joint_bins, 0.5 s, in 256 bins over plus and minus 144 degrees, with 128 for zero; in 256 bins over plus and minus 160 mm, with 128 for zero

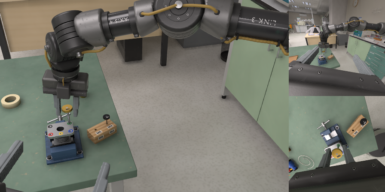R joints 99 -4 -144 35 -53 44 31, 730 -168 130, 10 1 -99, -92 -37 -10, 36. L joints 47 56 -28 119 -40 24 -112, 499 173 365, 21 -97 -7, -96 -20 -18, 110. Torso joints 745. Camera 300 404 686, 27 -76 -59, -94 -34 2

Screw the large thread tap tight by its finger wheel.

128 128 128 128 128 128 75 84 128 128 128 128 128 128 128 255 127
